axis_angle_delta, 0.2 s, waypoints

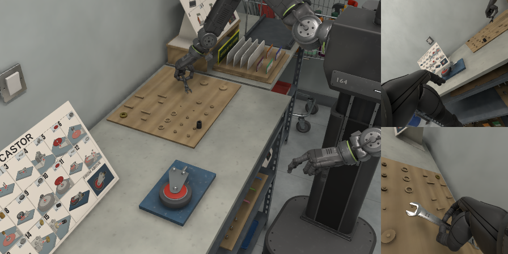R 135 -667 80, 0 1 -100, 68 -73 -1, 3, tips 14 28 91, 15 48 93, 5 38 53, -8 36 47, -19 35 43. L 448 -34 145, 14 -26 -95, -42 86 -30, 81, tips 13 10 103, 20 -86 105, 5 -90 106, -8 -34 55, -18 -33 50. Base. Camera 1311 148 938, -66 -44 -61, -55 83 0

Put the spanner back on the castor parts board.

right position: -2.7 -9.2 -1.6; rotation: -0.02 0.00 -1.00 21.0; gripper: 0.0; thumb: 0.1 1.0 -0.6; index: 0.2 -0.8 -0.4; middle: 0.0 0.0 0.0; ring: 0.0 0.0 0.1; little: 0.0 0.0 0.0
left position: 0.0 0.0 0.0; gripper: 8.0; thumb: 0.0 0.0 0.0; index: 0.0 -0.3 -0.1; middle: 0.0 0.0 0.0; ring: 0.0 0.0 0.0; little: 0.0 0.0 -0.1
base: 0.0 0.0 0.0
